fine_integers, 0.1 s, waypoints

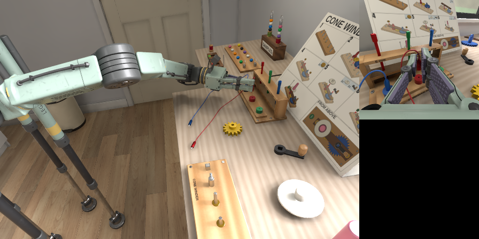R 731 565 867, 99 12 -8, 12 -99 3, 8. Camera 927 -107 1286, -48 61 -63, 84 52 -13
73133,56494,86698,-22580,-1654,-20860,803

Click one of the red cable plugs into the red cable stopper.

73209,56467,86049,-22519,-1651,-20869,18
